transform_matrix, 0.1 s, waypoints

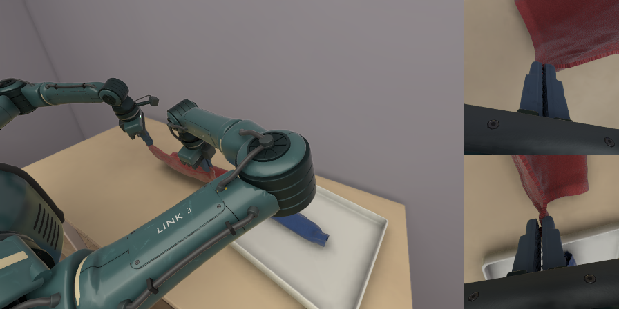R 502 -107 138, 34 1 -94, 94 -1 34, 4. L 506 154 139, 33 -1 -94, -62 -75 -21, 2. Base. Camera 99 -435 548, 70 42 -58, 52 -85 1
right matrix: 0.003 0.939 0.344 0.502 1.000 -0.005 0.005 -0.107 0.007 0.344 -0.939 0.138; gripper: 0.004
left matrix: 0.706 -0.625 0.334 0.506 -0.660 -0.751 -0.010 0.154 0.257 -0.213 -0.942 0.139; gripper: 0.002
base: 0.000 0.000 0.000

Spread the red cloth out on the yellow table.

right matrix: 0.004 0.953 0.302 0.444 1.000 -0.005 0.002 -0.107 0.003 0.302 -0.953 0.092; gripper: 0.006
left matrix: 0.657 -0.714 0.242 0.448 -0.735 -0.678 -0.005 0.154 0.168 -0.174 -0.970 0.092; gripper: 0.000
